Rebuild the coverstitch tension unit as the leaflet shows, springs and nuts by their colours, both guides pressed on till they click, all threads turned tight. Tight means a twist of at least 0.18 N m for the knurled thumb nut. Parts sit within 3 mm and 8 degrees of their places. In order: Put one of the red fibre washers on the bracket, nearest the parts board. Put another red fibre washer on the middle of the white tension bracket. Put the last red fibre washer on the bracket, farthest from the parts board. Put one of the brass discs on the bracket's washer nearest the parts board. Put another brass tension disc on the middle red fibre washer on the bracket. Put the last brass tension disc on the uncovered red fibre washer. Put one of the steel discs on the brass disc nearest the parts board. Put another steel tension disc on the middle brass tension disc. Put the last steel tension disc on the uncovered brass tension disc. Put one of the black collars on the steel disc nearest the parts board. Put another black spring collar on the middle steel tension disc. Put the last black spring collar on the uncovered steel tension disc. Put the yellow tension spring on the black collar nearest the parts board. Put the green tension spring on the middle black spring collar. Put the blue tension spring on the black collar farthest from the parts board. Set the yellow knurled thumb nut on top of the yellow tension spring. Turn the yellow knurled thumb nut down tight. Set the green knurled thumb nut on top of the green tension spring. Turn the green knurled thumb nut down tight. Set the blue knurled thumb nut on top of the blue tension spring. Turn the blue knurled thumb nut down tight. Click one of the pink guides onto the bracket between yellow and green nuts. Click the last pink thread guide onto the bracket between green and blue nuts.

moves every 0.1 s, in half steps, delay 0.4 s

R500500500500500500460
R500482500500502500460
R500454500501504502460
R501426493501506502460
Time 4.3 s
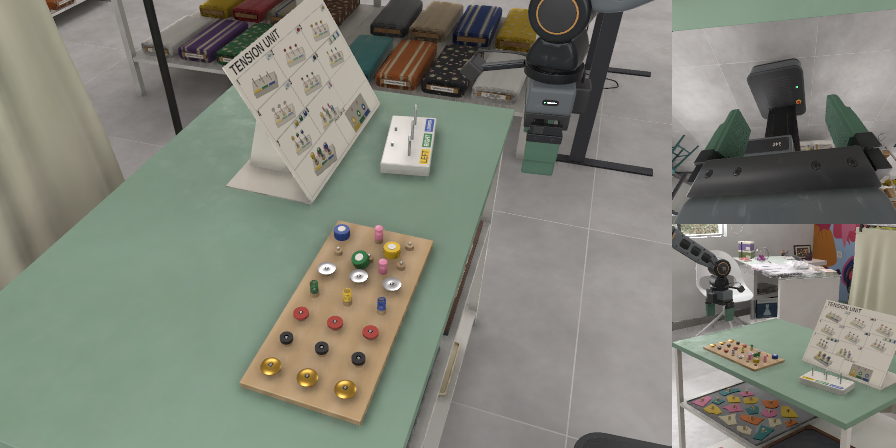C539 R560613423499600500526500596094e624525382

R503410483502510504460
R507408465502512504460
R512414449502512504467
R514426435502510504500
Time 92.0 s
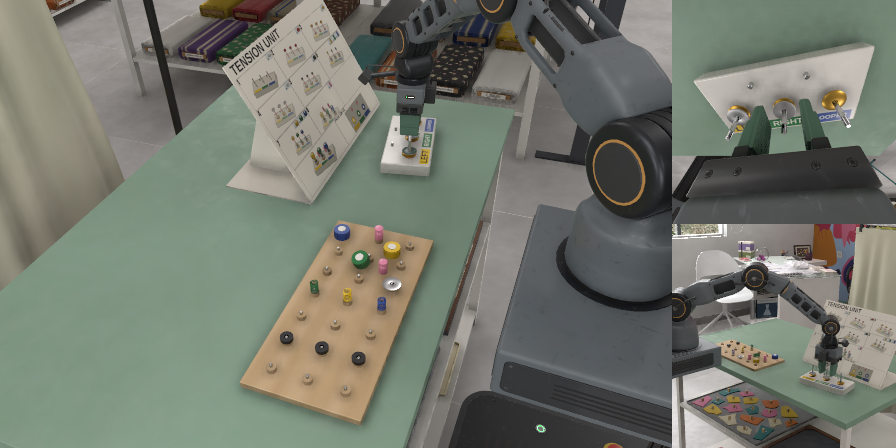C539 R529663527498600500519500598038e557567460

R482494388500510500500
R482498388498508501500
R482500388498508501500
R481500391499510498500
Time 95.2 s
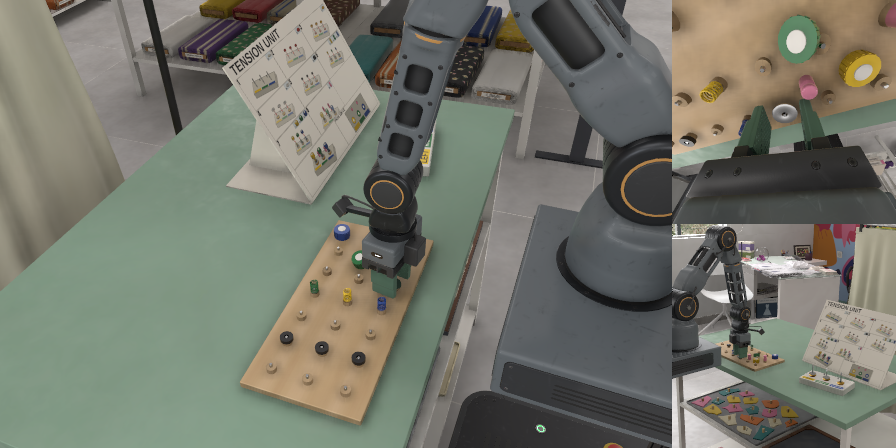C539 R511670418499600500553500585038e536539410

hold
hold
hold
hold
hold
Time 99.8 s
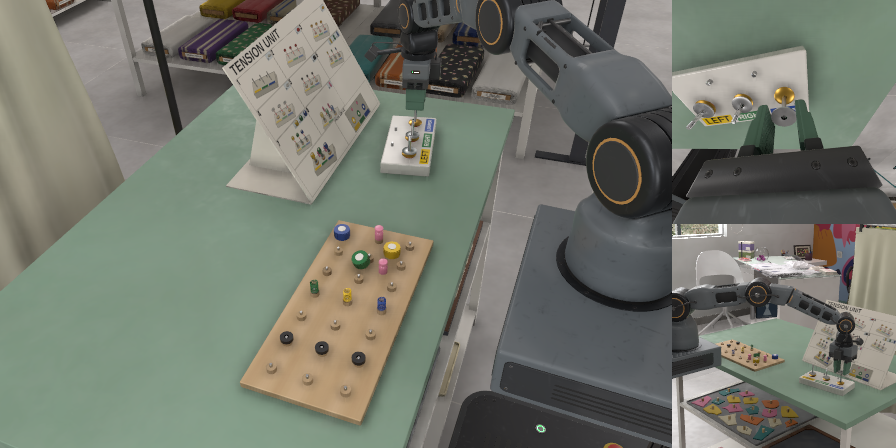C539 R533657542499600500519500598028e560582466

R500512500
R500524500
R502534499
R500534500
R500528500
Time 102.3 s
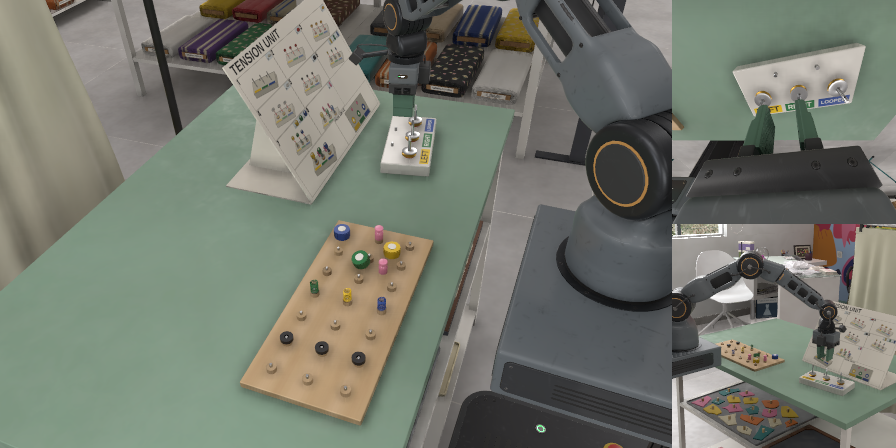C539 R523649520499600500519500598028e556557453

R459500400
R459500400
R459502400
R459502400
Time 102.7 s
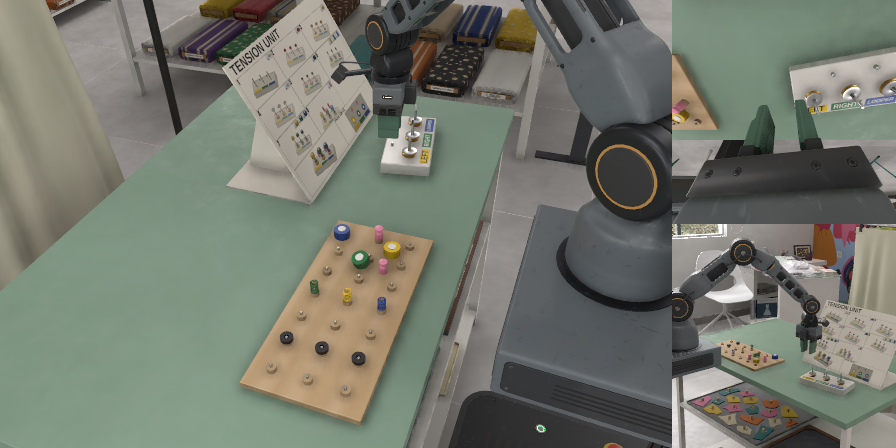C539 R516649501499600500519500598028e552547443

R459504400
R457504401
R457504401
R457504401
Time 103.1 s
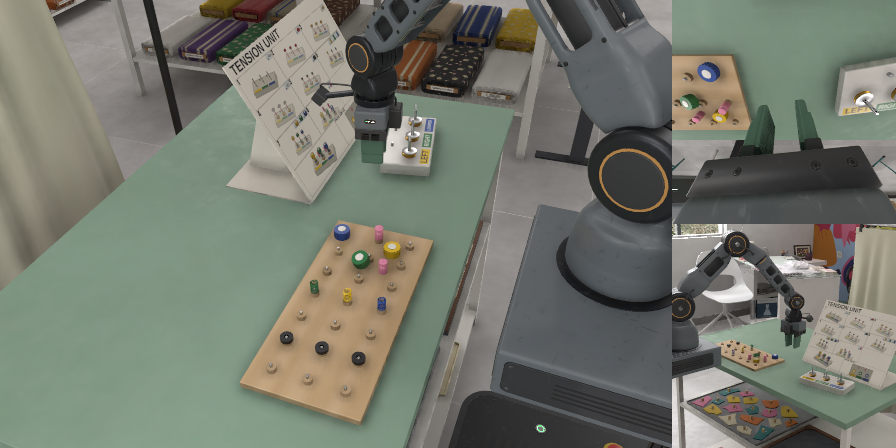C539 R506649477499600500519500598028e548541432

R459506400
R459508400
R457508401
R457510401
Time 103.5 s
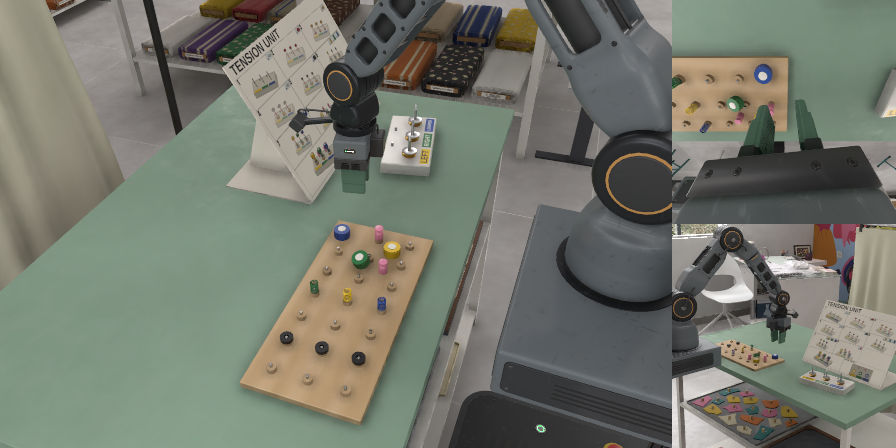C539 R497650456499600500519500598028e544538423

R459512400
R458514403
R458516403
R458520403
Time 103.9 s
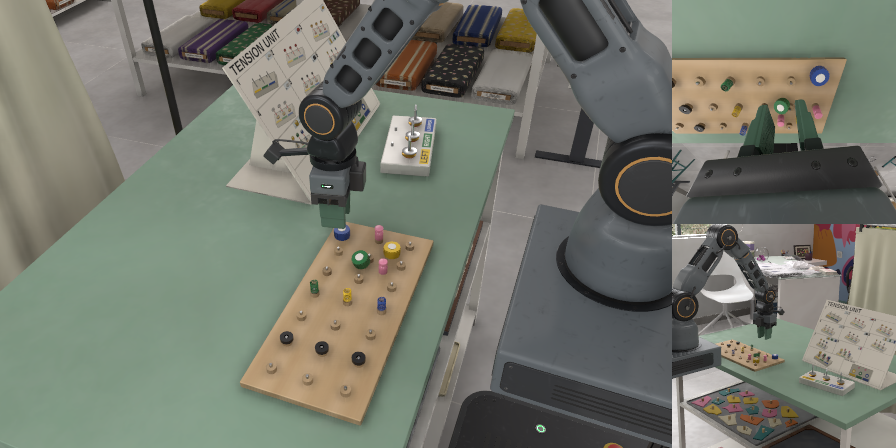C539 R490651438499600500519500598028e540537413

R458524403
R461530410
R465536421
R477540449
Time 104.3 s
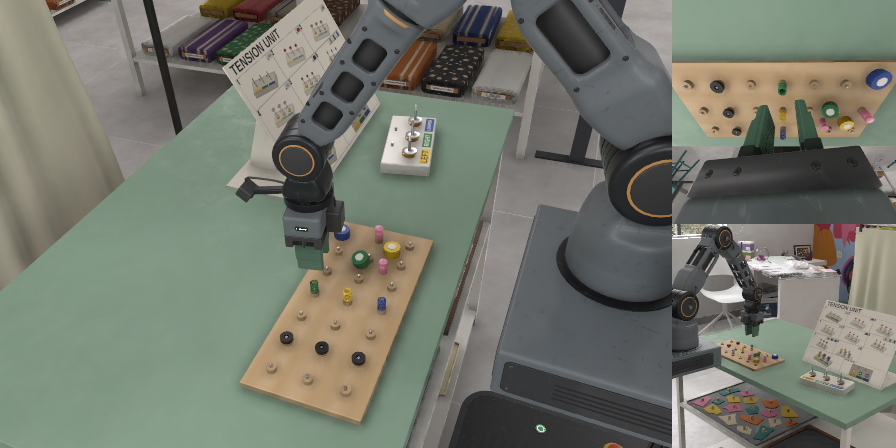C539 R480654414499600500519501598028e534539404

R487536475
R496522493
hold
hold
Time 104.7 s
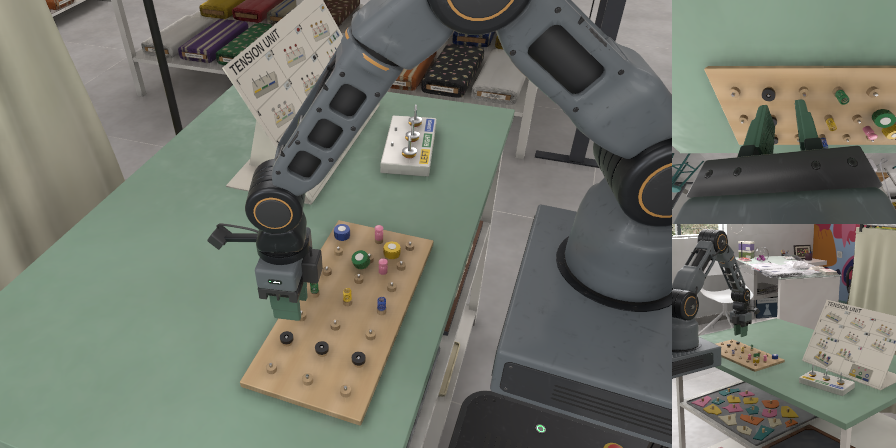C539 R472660395499600499519501598028e527545395

hold
R499508503
R501516502502500499500
R500520500
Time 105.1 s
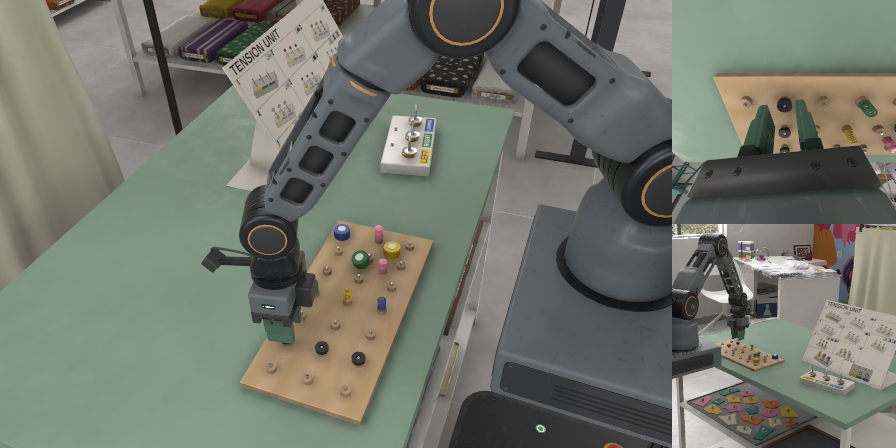C539 R471665392499600499519501598028e524548393

R499518498
R500516500
R501514502
hold
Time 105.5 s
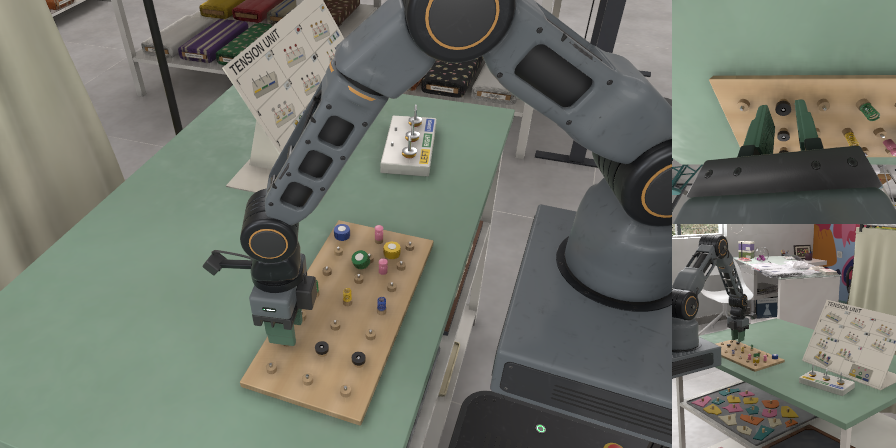C539 R471667392499600500519500598028e523550393

hold
hold
R500500500500500500485
hold
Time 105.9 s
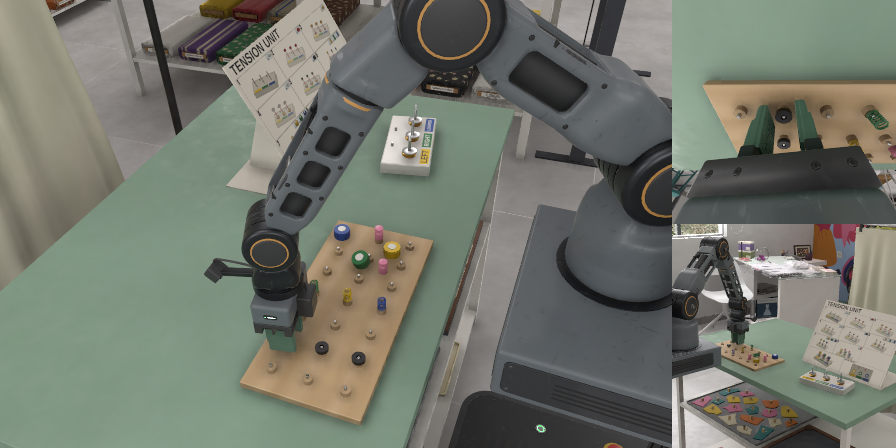C539 R471671392499600500519500598028e521552393

hold
hold
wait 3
R500500500500500500494
R501488502
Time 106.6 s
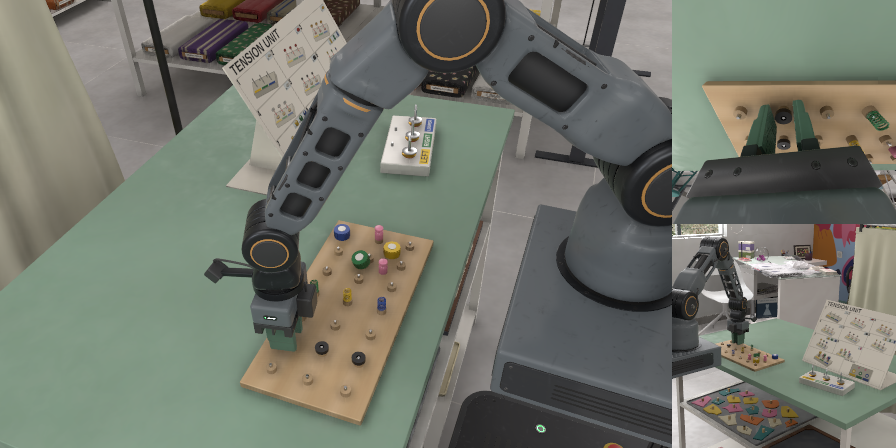C539 R471671392499600500519500598024e521552393

R503464505
R513448527
R527444558
R540454583
R545464594
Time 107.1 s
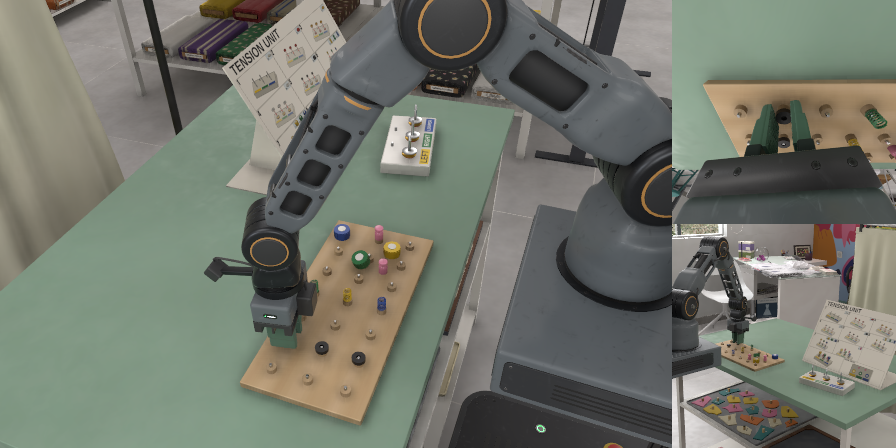C539 R471669392499600500519500598019e521551393

R547472597
R548478599
R549482601
R549486603
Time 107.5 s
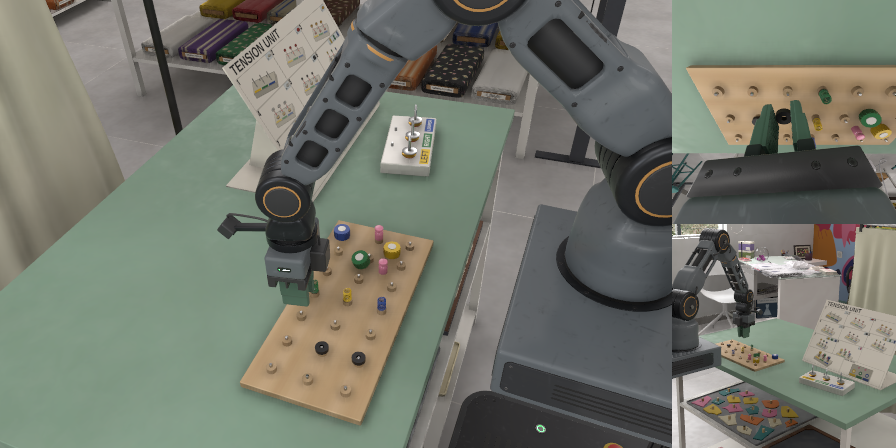C539 R477658405499600499519501598019e529543398

R549488603
R549490603
R549492603
R548494604
